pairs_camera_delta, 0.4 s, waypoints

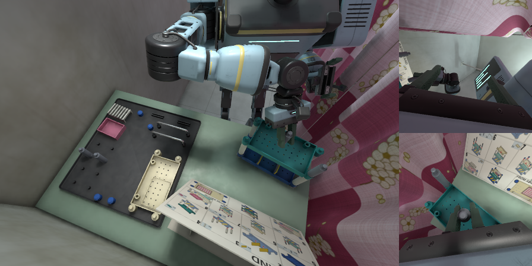R 264 27 570, 20 86 48, -95 29 -12, 21. L 481 -197 665, -27 12 -95, 8 -99 -15, 110. Base. Camera 741, -3 -46 -89

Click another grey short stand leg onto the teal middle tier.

R: position x=+98 y=+5 z=-9 rotation rx=-0.6 ry=-2.7 rz=-5.2 grip=-21 | L: position x=+0 y=+0 z=+0 rotation rx=+0.0 ry=+0.1 rz=+0.0
